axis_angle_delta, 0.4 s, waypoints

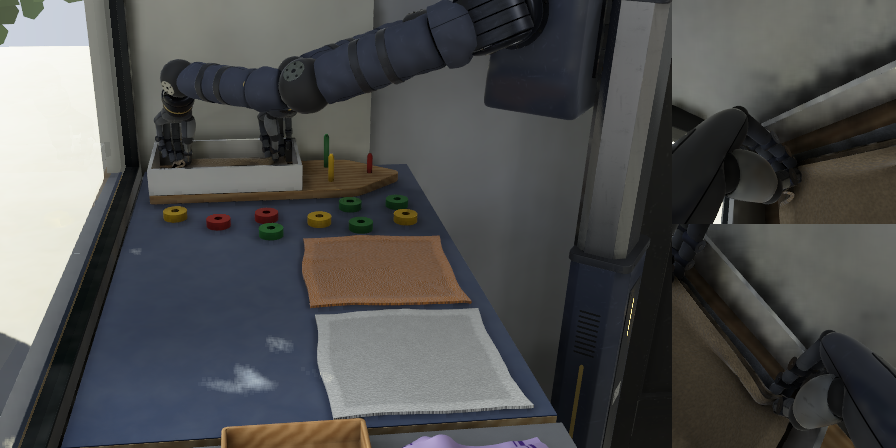R 599 111 992, 1 1 -100, 84 -54 0, 1, tips 8 36 125, 20 50 125, 5 55 127, -13 47 121, -27 49 110. L 740 229 992, -1 -1 -100, -80 59 0, 0, tips 19 -38 125, 19 -54 126, 4 -51 125, -13 -47 121, -28 -49 109. Base. Camera -410 1416 1544, 50 -77 -40, -84 -54 1

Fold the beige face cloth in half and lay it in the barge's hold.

right position: 0.0 0.0 0.2; rotation: -0.53 0.84 -0.10 0.1; gripper: 0.0; thumb: 0.7 0.1 -0.2; index: 0.0 0.9 0.1; middle: -0.1 0.6 -0.2; ring: -0.1 1.4 0.1; little: -0.2 1.5 0.1
left position: 0.0 0.0 0.2; rotation: -1.00 -0.01 -0.01 0.3; gripper: 0.1; thumb: -0.3 0.1 -0.2; index: 0.1 -0.6 -0.1; middle: 0.0 -0.9 0.0; ring: -0.1 -1.5 0.1; little: -0.1 -1.5 0.0
base: 0.0 0.0 0.0
